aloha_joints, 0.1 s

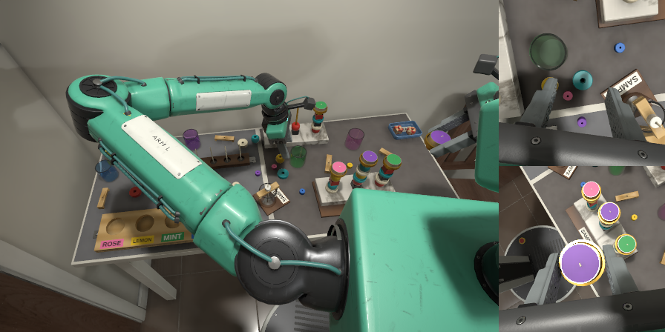R joints 125 46 -99 135 -63 56 5, 369 -54 339, 7 49 -87, 99 -13 0, 46. L joints 113 60 -124 120 105 -60 138, 486 250 138, -3 -28 -96, -100 6 1, 54. Torso joints 635. Base. Camera -59 250 788, 57 13 -81, 15 -99 -4
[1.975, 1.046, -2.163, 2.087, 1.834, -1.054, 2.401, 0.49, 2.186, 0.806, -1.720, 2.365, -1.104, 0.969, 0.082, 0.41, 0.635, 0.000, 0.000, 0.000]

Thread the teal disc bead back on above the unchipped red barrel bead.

[1.924, 1.064, -2.169, 2.137, 1.681, -1.001, 2.689, 0.49, 2.189, 0.805, -1.716, 2.361, -1.098, 0.973, 0.080, 0.30, 0.633, 0.000, 0.000, 0.000]
